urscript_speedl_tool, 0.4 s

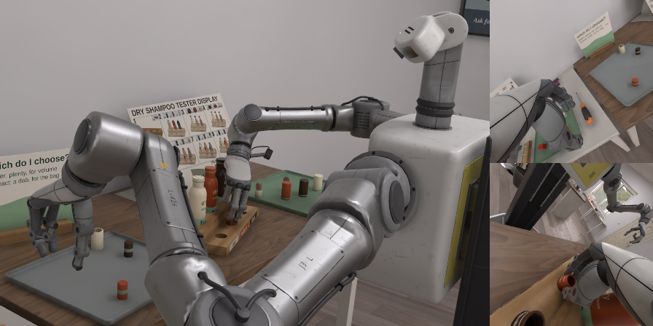R 12 605 1577, -21 97 -10, 13 -8 -99, 19, tips 16 32 134, 27 68 136, 8 67 135, -11 47 60. L -253 446 941, 0 100 0, 82 0 -57, 57, tips 13 -14 134, 26 -87 135, 7 -87 135, -11 -43 71. Base. Camera 1497, 2 28 96, 100 -7 0

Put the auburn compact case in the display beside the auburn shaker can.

speedl(in_tool([0.000, 0.000, 0.000, 0.00, 0.00, 0.00]), a=5) # right
rq_move(204) # right
set_thumb([0.002, -0.043, 0.013]) # right
set_index([0.005, 0.028, 0.008]) # right
set_middle([0.002, 0.019, 0.006]) # right
set_ring([0.000, 0.000, 0.000]) # right
speedl(in_tool([0.000, 0.000, 0.000, 0.00, 0.00, 0.00]), a=5) # left
rq_move(145) # left
set_thumb([0.003, -0.012, 0.000]) # left
set_index([0.000, 0.017, 0.000]) # left
set_middle([0.000, 0.017, 0.000]) # left
set_ring([0.000, 0.000, 0.000]) # left
set_base([0.000, 0.000, 0.000])
